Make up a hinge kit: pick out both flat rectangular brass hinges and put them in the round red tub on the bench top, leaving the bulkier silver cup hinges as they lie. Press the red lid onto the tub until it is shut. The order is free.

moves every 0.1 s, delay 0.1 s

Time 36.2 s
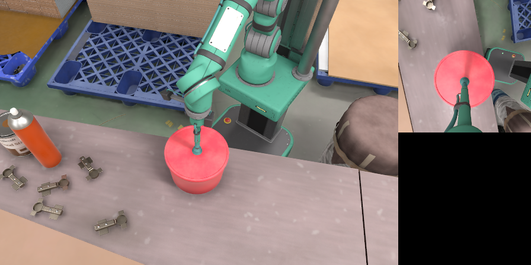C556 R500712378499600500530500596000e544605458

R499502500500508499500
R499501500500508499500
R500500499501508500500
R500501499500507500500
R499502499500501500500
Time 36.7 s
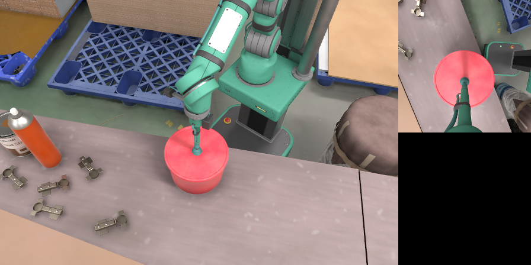C556 R501712377500600500544500590000e544605457

R499502500500496500500
R500501500500496500500
hold
hold
hold
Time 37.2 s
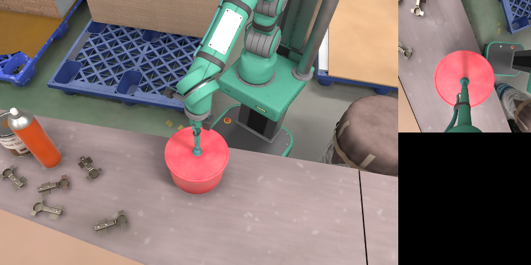C556 R501713378500600500542500591000e544605457

R499497499
R499495500
R499496500500505500500
R499499499500511500500
R499501499500511500500
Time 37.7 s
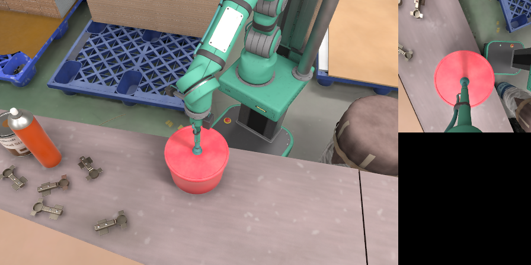C556 R501711378500600500549500587000e544605458

R500503500500509500500
R500502500500508500500
R499501499500508500500
R499500499500508500500
R499501500500507500500
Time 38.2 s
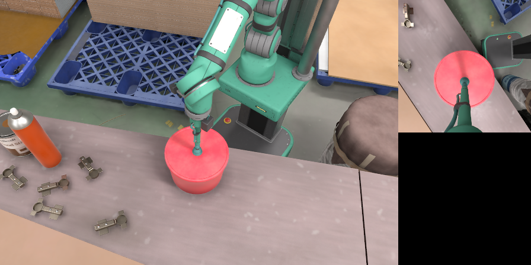C556 R501712377500600500562500578000e544605458

R499502500500502500500
R499502500501496500500
R499501499501495500500
R500501500500498500500
R500501500
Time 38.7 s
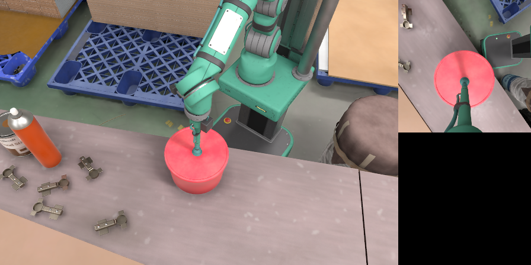C556 R500713377500600500561500579000e544605457

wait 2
R499503500
R499505500
R500509500
R500514500
R500520500
R500525500
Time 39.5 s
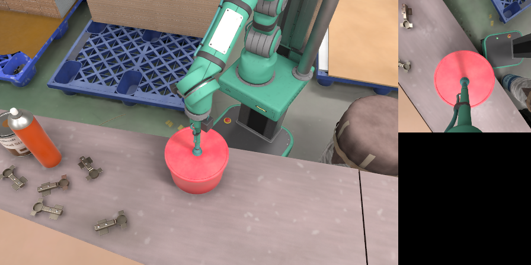C556 R501713377500600500561501579000e544605457

R500528501
R500527501
R500525501
R500525501
hold
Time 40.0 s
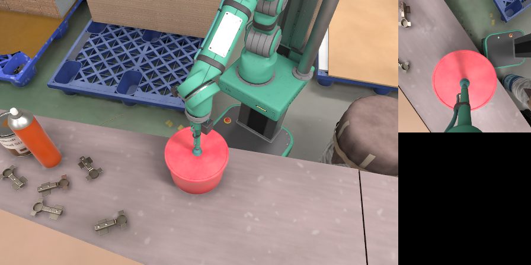C556 R500716377499600498561502579000e543606456

hold
R501524502
R501521502
R500515501
R500509501
R500502501
R500496500
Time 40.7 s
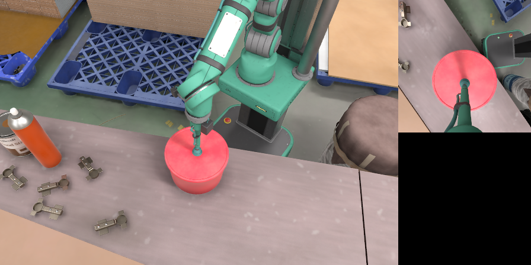C556 R500716377499600499561501579000e544606457

R500494500
R500494500
hold
R499499499
hold
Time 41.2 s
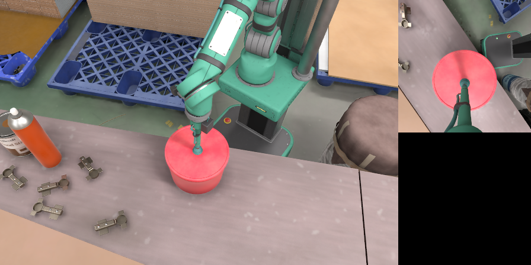C556 R501714378500600500561500579000e544605457

hold
R499499500499494500500
R498497500498487501500
R498497500498484501500
R499498501499482500500
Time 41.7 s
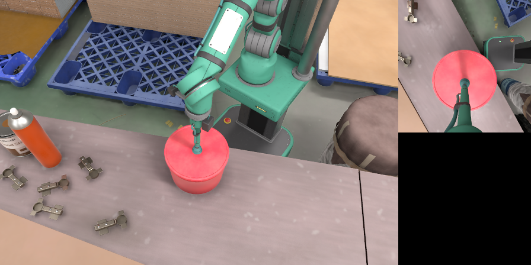C556 R500713378499600498548502588000e544605458

R499500500500481500500
R499500500500481500500
R500501500500481500500
R500501500500481500500
R499502499500483500500
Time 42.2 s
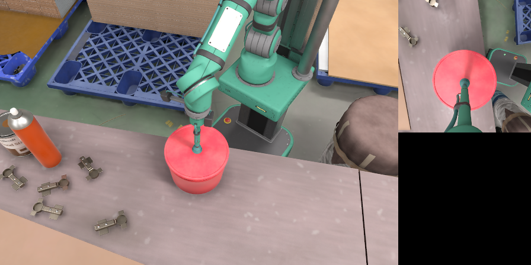C556 R500713378500600498514502599000e544604459

R499504499500486500500
R499504500500490500500
R499504500500494500500
R499505499500497500500
R500506499
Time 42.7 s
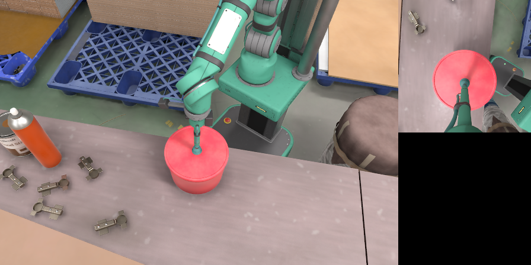C556 R500715378500600498497502600000e544605458

R500506500
R500506500
R500506500
hold
hold
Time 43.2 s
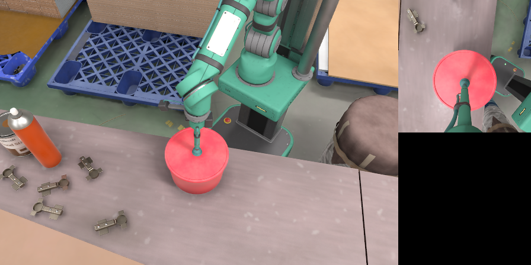C556 R500717378499600498496502600000e544605458

hold
R499503500
R499505500
R499508500
R500512500
R500516501
R500520501
R500521501
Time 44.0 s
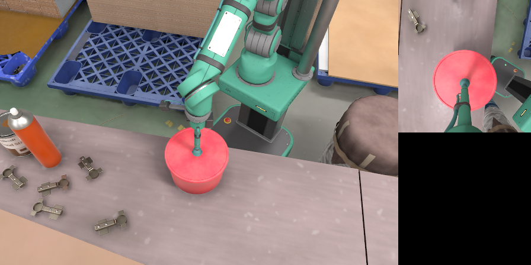C556 R500717378499600497496503600000e544605457

R500520501
R500520501
hold
R500518501
R500516501
R500510501
R500503501
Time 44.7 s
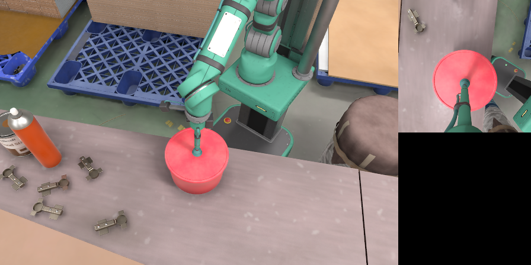C556 R500718378499600497496503600000e544606457

R499497501
R499491500
R499489500
R499491499
hold
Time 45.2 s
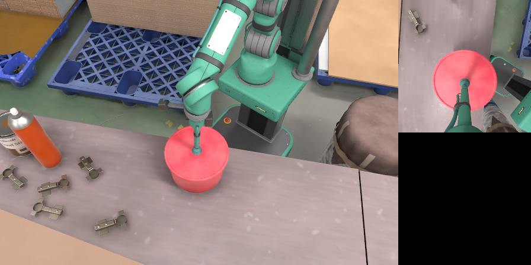C556 R500715378500600498497502600000e544605458

R499497499
hold
hold
hold
R500501500
R500503500
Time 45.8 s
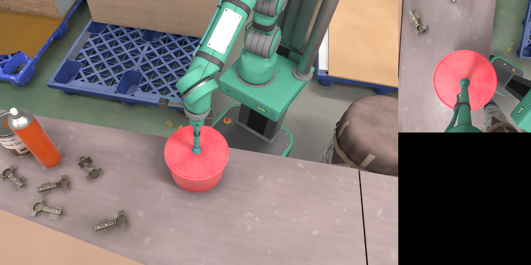C556 R500714378500600498497502600000e544605458

R499507500
R499509500
R500507500
R499505499500500500530
hold
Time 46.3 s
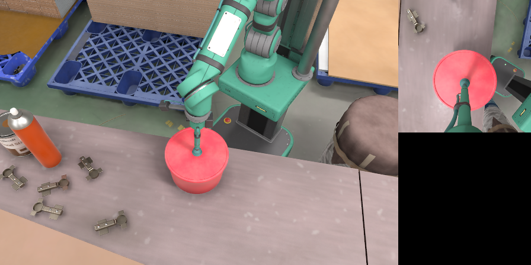C556 R500717378499600498497502600000e544605458

hold
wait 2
R500504501
hold
R500502501
R500500501
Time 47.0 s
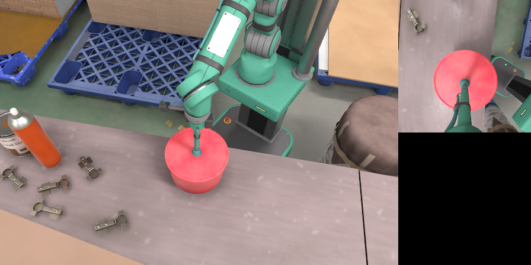C556 R500717378500600497497503600040e544605458

R500497501
R500492501500500500500
R501485503498500501500
R502478505497500502500
R504469508494500503500
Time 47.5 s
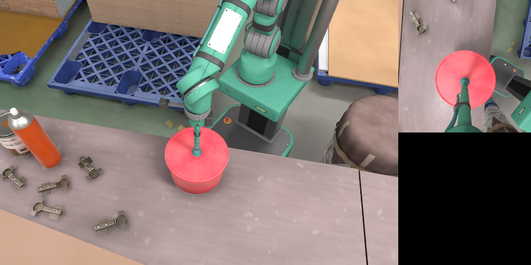C556 R500713378499600496497504600040e546603462

R506464511491500505500
R507464515488500507500
R507468515488500507500
R506475513490500505500
R504482509493500504500
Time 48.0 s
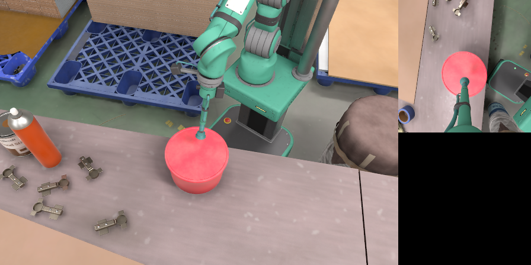C556 R504695384488597477495523597040e559597485

R502489505496500503500
R501494502498500501500
hold
hold
hold
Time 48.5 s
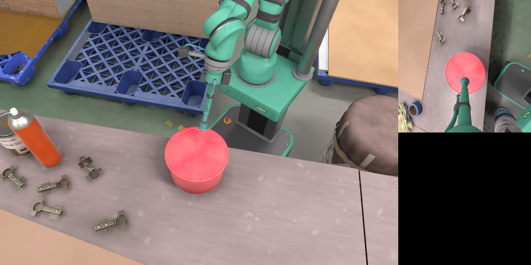C556 R505691386485595471494528596040e562596490

hold
hold
R500499501
hold
R500499501
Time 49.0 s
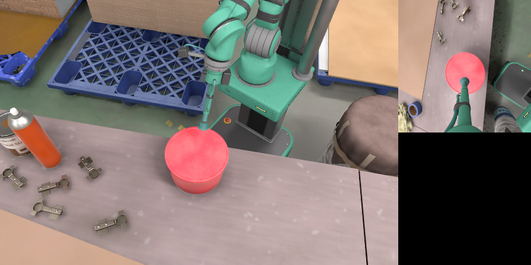C556 R505691387485595471494528596040e562596490

hold
hold
hold
hold
hold
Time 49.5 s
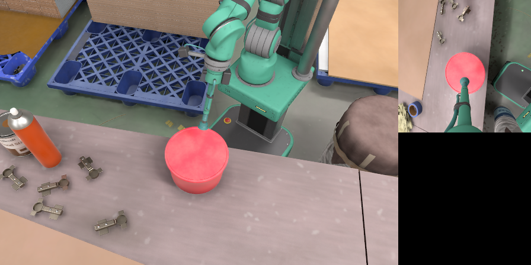C556 R505691387485595471494528596040e562596490

done
